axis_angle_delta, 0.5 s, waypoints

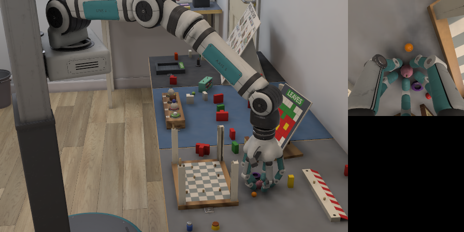R 472 -570 17, 0 0 -100, 14 99 0, 35, tips 0 -26 147, 24 -8 146, 15 21 147, -15 20 147, -24 -8 146. Base. Camera -121 -1567 756, 29 86 -42, 94 -33 -3

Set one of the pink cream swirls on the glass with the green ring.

position: 0.0 0.0 0.0; gripper: 2.0; thumb: 0.0 0.9 0.0; index: -0.7 0.2 0.0; middle: -0.5 -0.6 0.0; ring: 0.5 -0.6 0.0; little: 0.6 0.2 0.0
base: 0.0 0.0 0.0
